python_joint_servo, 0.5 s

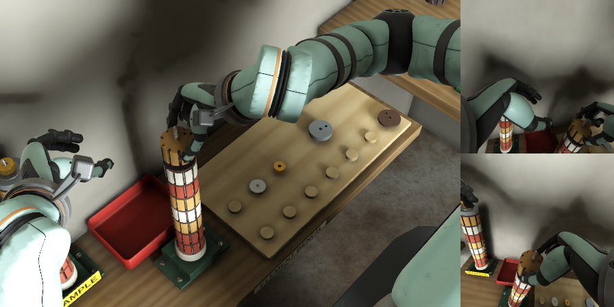R joints 68 20 -52 116 75 -133 159, 453 59 312, 15 43 -89, 94 -35 -1, 26, tips 13 11 105, 12 63 105, 5 38 53. L joints 27 45 4 126 91 -86 91, 469 181 380, 8 -81 -57, -100 -9 -1, 40, tips 13 -13 104, 18 -65 105, 4 -66 105. Torso joints 267. Base. Camera 32 378 949, 44 -43 -79, -71 -70 -2
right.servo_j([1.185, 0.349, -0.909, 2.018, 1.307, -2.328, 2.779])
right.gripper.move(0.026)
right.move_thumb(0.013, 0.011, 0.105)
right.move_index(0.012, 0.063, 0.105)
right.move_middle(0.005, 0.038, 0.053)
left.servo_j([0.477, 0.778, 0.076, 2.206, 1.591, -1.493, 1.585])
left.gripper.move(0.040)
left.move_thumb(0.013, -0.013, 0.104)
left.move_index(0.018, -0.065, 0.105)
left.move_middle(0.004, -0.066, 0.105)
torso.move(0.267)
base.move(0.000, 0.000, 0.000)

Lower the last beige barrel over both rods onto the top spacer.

right.servo_j([1.158, 0.353, -0.928, 2.017, 1.253, -2.287, 2.753])
right.gripper.move(0.012)
right.move_thumb(0.014, 0.025, 0.103)
right.move_index(0.013, 0.050, 0.102)
right.move_middle(0.005, 0.037, 0.054)
left.move_thumb(0.012, -0.013, 0.104)
